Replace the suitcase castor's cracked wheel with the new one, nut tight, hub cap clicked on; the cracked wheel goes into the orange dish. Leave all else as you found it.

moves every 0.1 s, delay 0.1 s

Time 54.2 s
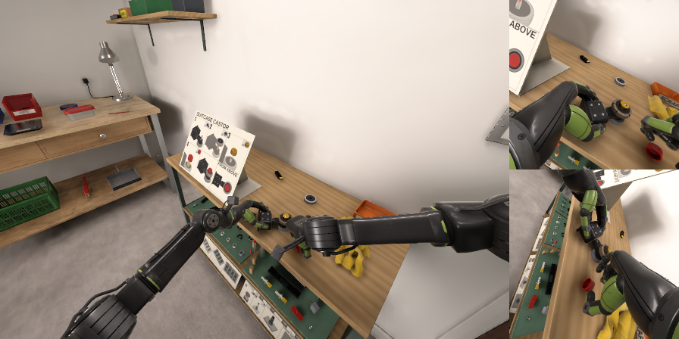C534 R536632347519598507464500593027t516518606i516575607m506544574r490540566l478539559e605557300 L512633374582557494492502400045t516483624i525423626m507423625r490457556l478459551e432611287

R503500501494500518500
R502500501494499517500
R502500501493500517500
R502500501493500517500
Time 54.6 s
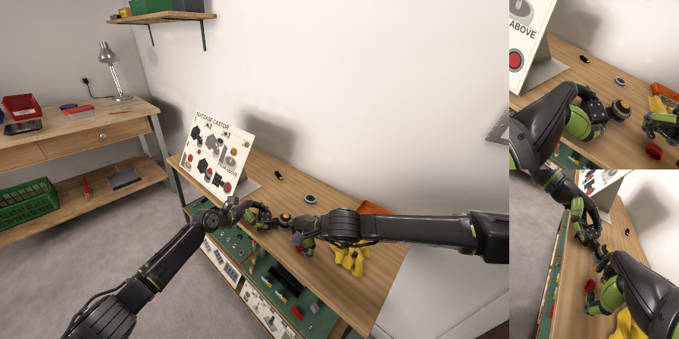C534 R536633347490599496464500593027t516518606i516575607m506544574r490540566l478539559e615558292 L512633374582557494492502400045t516483624i525423625m507423625r490457556l478459551e432611287

R502500501494500517500
R502501501494500517500
R502501501494500516500
R502500501496500513500e503496497
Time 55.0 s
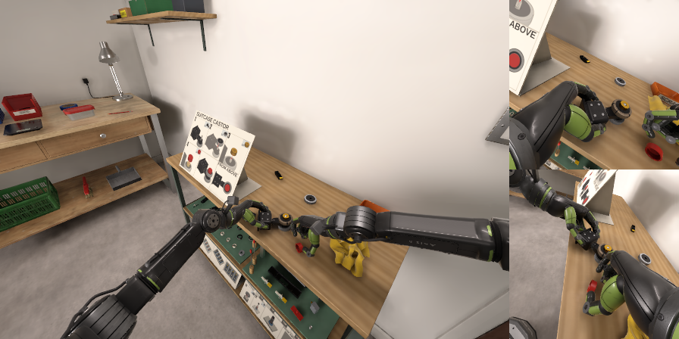C534 R536633347466593487464500593027t516518606i516575607m506544574r490540566l478539559e618559288 L512633374582557494492502400045t516483624i525423625m507423625r490457556l478459551e432611287

R501500501497500509500
hold
hold
hold
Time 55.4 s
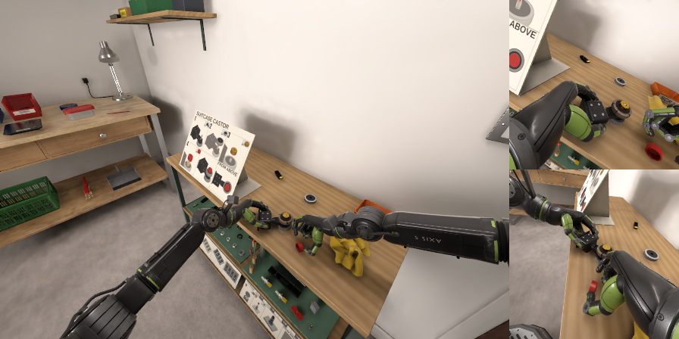C534 R537632347456588483464500593027t516518606i516575607m506544574r490540566l478539559e619557288 L512633374582557494492501400045t516483624i525423625m507423625r490457556l478459551e431611287

hold
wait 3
R501506497
R502512495
R502513496
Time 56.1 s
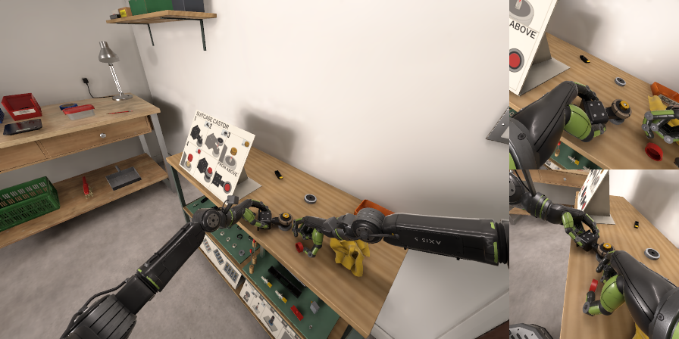C534 R537634346456588483464500593027t516518606i516575607m506544574r490540566l478539559e619558288 L512633374582557494492501400045t516483624i525423625m507423625r490457556l478459551e432611287

R501510499
R499508500
R499507501
hold
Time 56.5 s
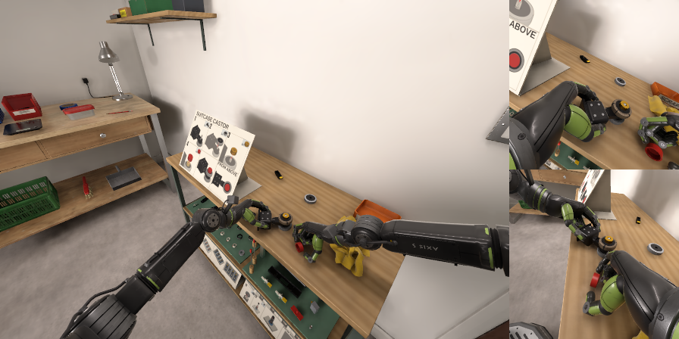C534 R537639346456588483464500593027t516518606i516575607m506544574r490540566l478539559e618560288 L512633374582557494492501400045t516483624i525423625m507423625r490457556l478459551e431611287

R500501500
hold
Rt501511500i501488500
hold
Rt501510500i501488500
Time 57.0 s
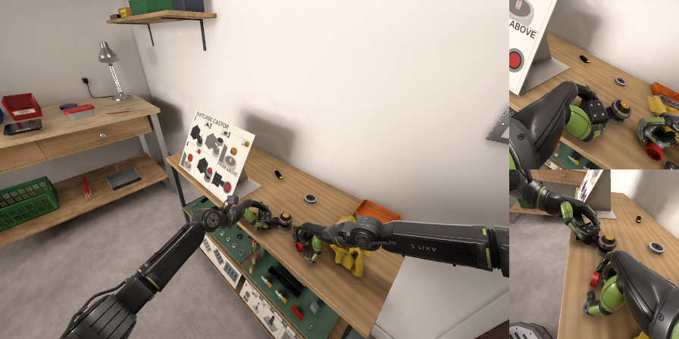C534 R537639346456588483464500593024t516520606i516573608m506544574r490540566l478539559e618561288 L512633374582557494492501400045t516483624i525423625m507423625r490457556l478459551e431611287

Rt500501500i500500499
Rt499496499i500498498m500500499r500500499
Rt499499498i501495496m500500497r500500497l501500497
Rt500503498i501493497
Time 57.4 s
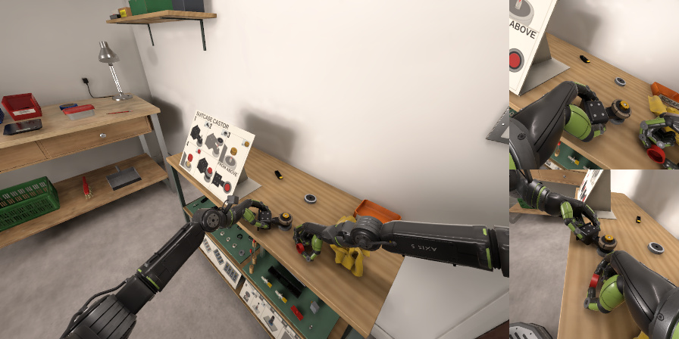C534 R537639346456588483464500593015t517525607i517567608m506544574r490540566l478539559e618561288 L512633374582557494492501400045t516483624i525423625m507423625r490457556l478459551e431611287

Rm500500497r500500497
R499497499501500498500t501507498i501493499m500500497r500500497l501501498
R499492499502500495500i501492499m500500497l501501498
R499490500503500491500t500506498i501491498m500500497r500500497l500500498
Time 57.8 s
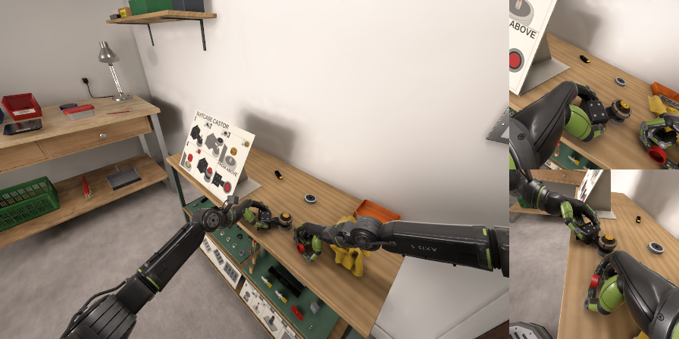C534 R537639346458589484464500593013t517526606i518565607m506544569r490540562l479540556e618560288 L512633374582557494492501400045t516483624i525423625m507423625r490457556l478459551e431611287

R498493501504500487500m500500497r500500497l500500498
R498497501506500484500i502490496m500500497l500500498 Lt499448477
R498498500507500483500m500500497r500501497l500501498
R498498500507500483500
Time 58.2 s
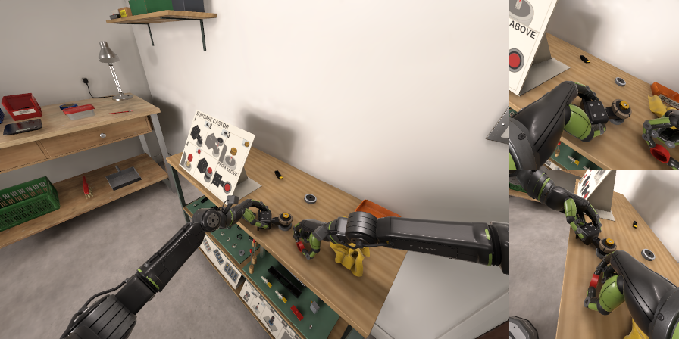C534 R538637346473596489464500593013t517526607i517565608m506544566r490540559l479540553e617560289 L512633374582557494492501400045t516483624i525423625m507423625r490457556l478459551e431611287

R498499500506500483500m500501498l500501498
R498499501506500483500
R498499501506500483500r500501499l500501499e484495516
R498499500506500482500
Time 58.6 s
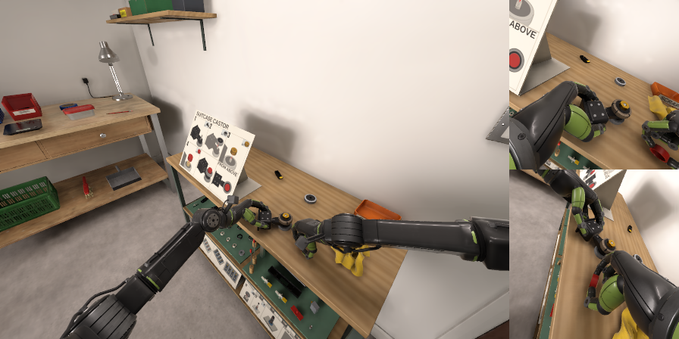C534 R538637347498600500464500593013t517526607i518565608m506545563r490541557l478541551e613560293 L512633374582557494492501400045t516483624i525423625m507423625r490457556l478459551e432611287

R498499500506500482500
R499501499506500483500r500502499
R499501500506500483500
R498501500506500483500
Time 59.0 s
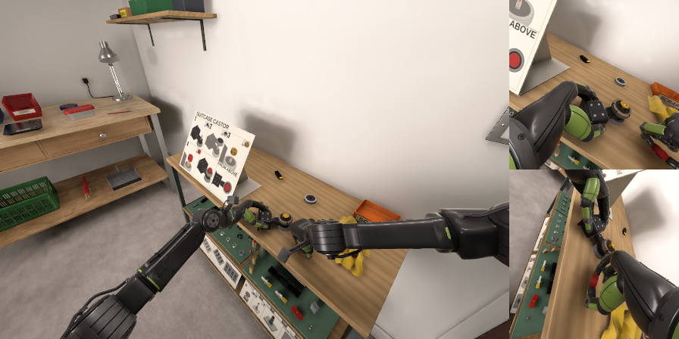C534 R539637348523597509464500593013t517526607i518565608m506545563r490542556l478542551e605559300 L512633374582557494492501400045t516483624i525423625m507423625r490457556l478459551e432611287

R498501500506500483500
R499501499506500483500
R499502499506500483500
R499502499507500482500
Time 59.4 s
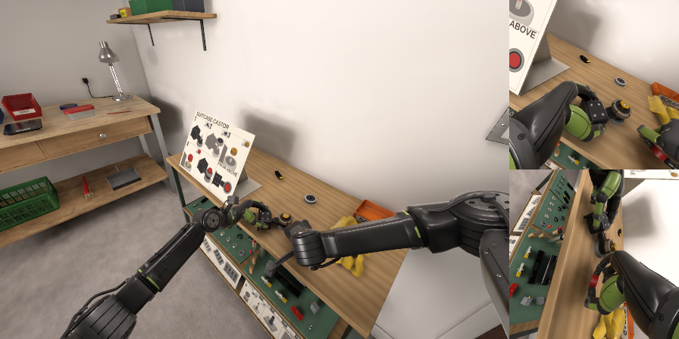C534 R540637348546587518464500593013t517526607i518565608m506545563r490543556l478542551e595560307 L512633374582557494492501400045t516483624i525423625m507423625r490457556l478459551e432611287

R499502499507500482500
R499502499506500483500
R499502499506500483500
R499503499506500484500
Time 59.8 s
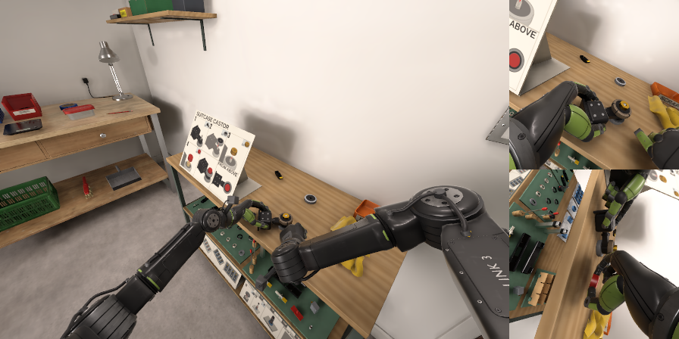C534 R540637348568568527463500593013t517526607i518565608m506545563r490543556l478542551e580562313 L512633374582557494492501400045t516483624i525423625m507423625r490457556l478459551e432611287

R499504500505500487500
R500505500503500491500
R500506500
R500505500t500503498i501495498
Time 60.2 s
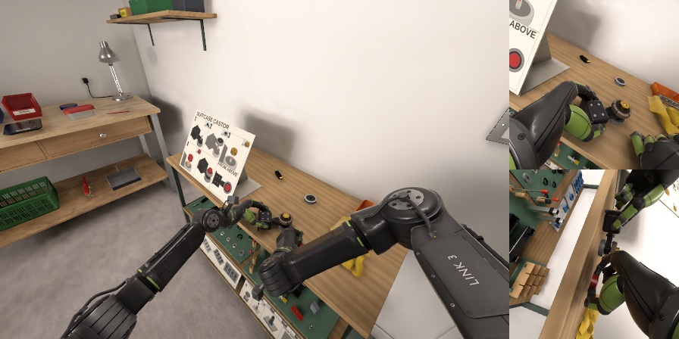C534 R540638348578555531463500593013t517526607i518565608m506545563r490543556l478542551e574565314 L512633374582557494492501400045t516483624i525423625m507423625r490457556l478459551e432611287

R500502499t499500500i500499500
Rt500498500i500502500
Rt499495500i499504500
Rt499491500i499511499m500499503r500499502l500499501
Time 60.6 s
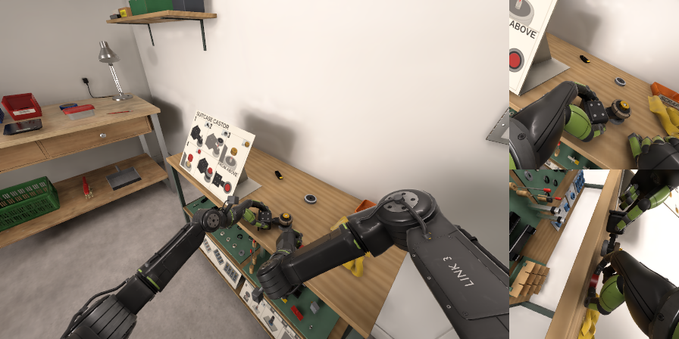C534 R540640348578554531463500593015t517526607i518566609m506545563r490543556l478542551e573566314 L512633374582557494492501400045t516483624i525423625m507423625r490457556l478459551e432611287

Rt498491500m500499506r500497503l500500503
Rt499496500i499506499r500498506l500499504
Rt500500499m500500506r500499504l501498506
R498495499500501501500i500499499m500500505r500500503
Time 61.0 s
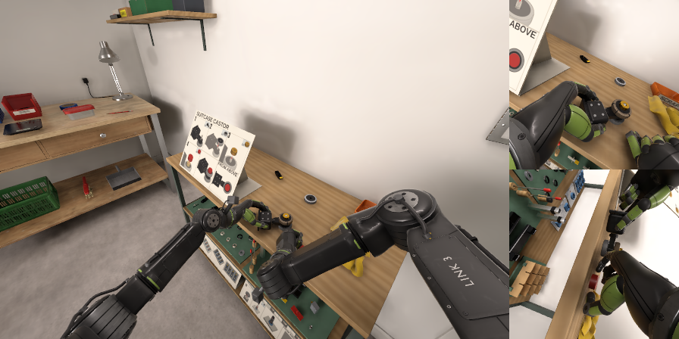C534 R540640348578554531463500593029t516516607i517577608m506544568r490541559l478541553e573566314 L512633374582557494492501400045t516483624i525423625m507423625r490457556l478459551e432611287

R493488498500501502500i500499500m500500504r500500502l500499502
R493484498498501506500t501505500i501495500m500500503r500500505l500499503e502486501
R497486499497502512500
R501489500496504516500i500495500l501500502
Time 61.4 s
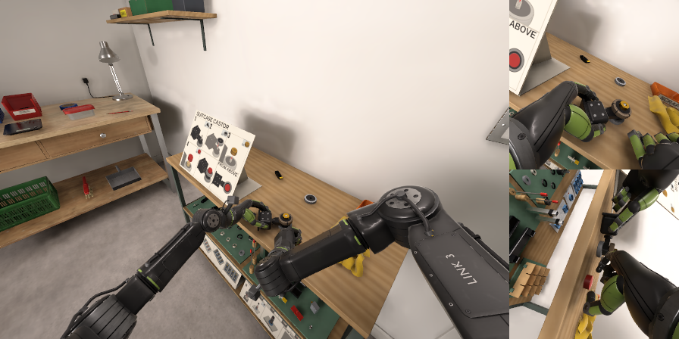C534 R538636347576558529464500593026t516518606i516575608m506544573r490540563l478539558e573563314 L512633374582557494492501400045t516483624i525423625m507423625r490457556l478459551e432611287

R503490500495504517500t500502500
R503489501495504518500i500499500
R502489501495504518500t499497500
R502490501495504518500t500500499i501497499m500500499r500500499l500500499
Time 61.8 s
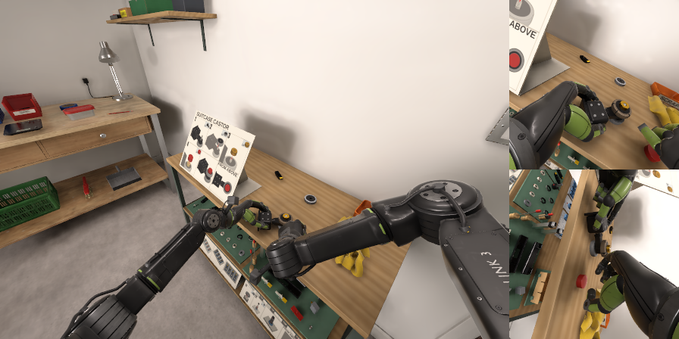C534 R538632347561576521470498595019t517523607i517570608m506544574r490541566l479539560e584558312 L512633374582557494492501400045t516483624i525423625m507423625r490457556l478459551e432611287

R503490501495503518500t500501500i500499500m500500499l500500499
R503490502495504518500t500503499i500498499
R502490503496506518500t500501500i499502500m500500501l500500501
R501491505497508516500m500500501r500500501l500500501
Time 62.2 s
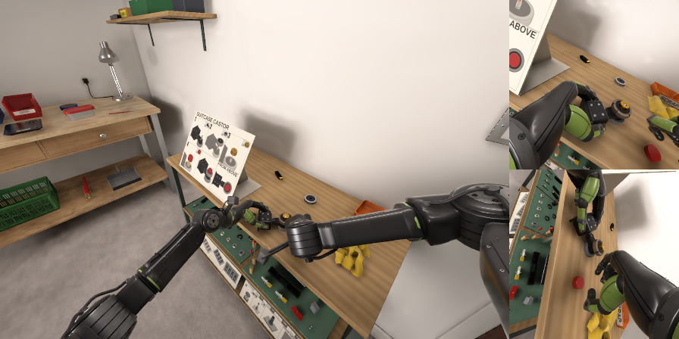C534 R539629347540591511476499597018t516523606i517568607m506544573r490541566l479539559e597556306 L512633374582557494492501400045t516483624i525423625m507423625r490457556l478459551e432611287

R500493507498511514500
R498494510499514511500
R496495512500516508500
R494496514501517506500
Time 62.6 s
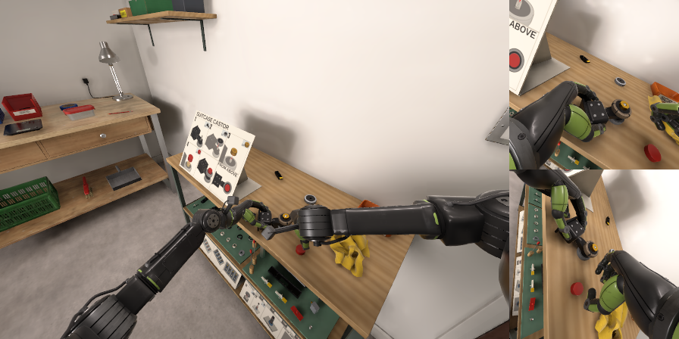C534 R538626351519598503495498600018t516523606i517570607m506544574r490541566l479539560e600557304 L512633374582557494492501400045t516483624i525423625m507423625r490457556l478459551e432611287

R494497514501518504500
R494497514501519504500
R494497514502518503500
R494497514502518503500
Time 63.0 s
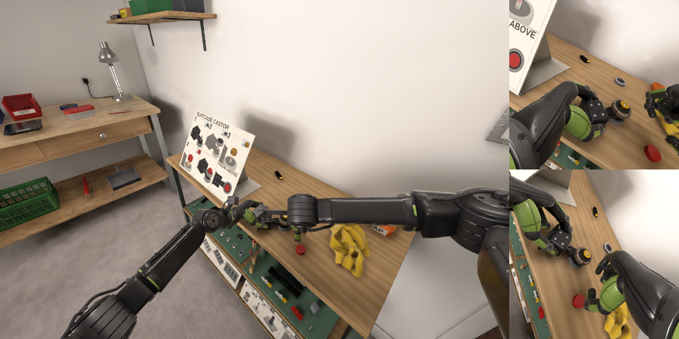C534 R535625356513599500519498598018t516523606i517570607m506544574r490541566l479539560e595558307 L512633374582557494492501400045t516483624i525423625m507423625r490457556l478459551e432611287

R494497514501518503500
R494497514501519504500
R494497514501519504500
R494496514502518503500
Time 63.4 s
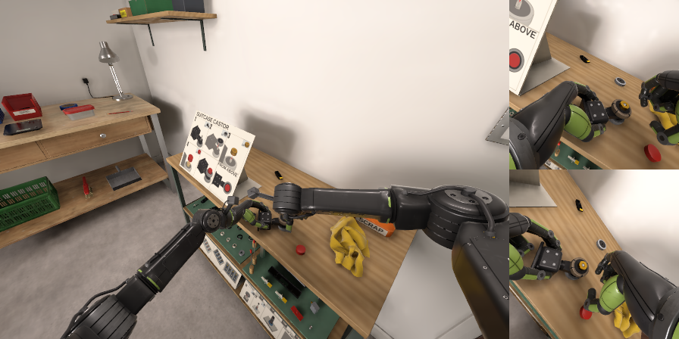C534 R533624362508600499545497589018t516523606i517570607m506544574r490541566l479539560e587560311 L512633374582557494492501400045t516483624i525423625m507423625r490457556l478459551e432611287

R494496514502518503500
R495499513501517504500
R496505512501516503500
R497511508501511502500
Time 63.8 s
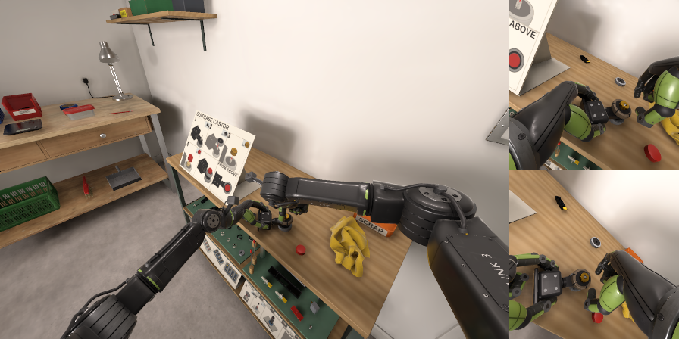C534 R530623368502600499567499574018t516523606i517570607m506544574r490541566l479539560e579562313 L512633374582557494492501400045t516483624i525423625m507423625r490457556l478459551e432611287

R498515504501505501500
R500515501
R500512500500500500500
R500507500
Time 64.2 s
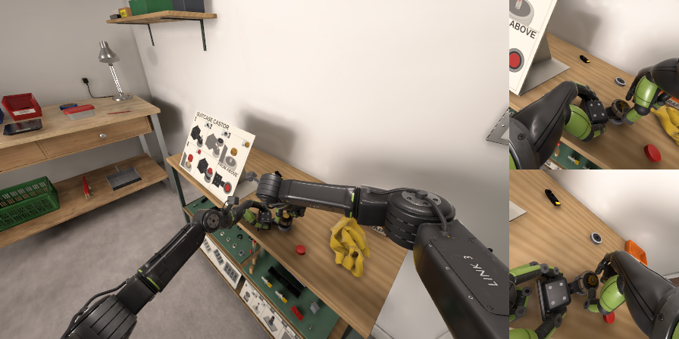C534 R529630371500600500575500566018t516523606i517570607m506544574r490541566l479539560e574566314 L512633374582557494492501400045t516483624i525423625m507423625r490457556l478459551e432611287

hold
hold
R500500499i500500501
hold
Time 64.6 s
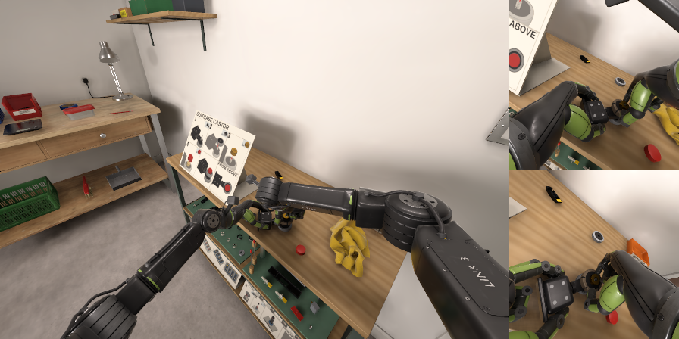C534 R529631371500600500575500566018t516523606i517570607m506544574r490541566l479539560e574566314 L512633374582557494492501400045t516483624i525423625m507423625r490457556l478459551e432611287

hold
R501500501t501505500i501494500
R502500502t501509500i501496499r500500499l500500499
Rt501512496i502489495m500500498r500500498l500500498
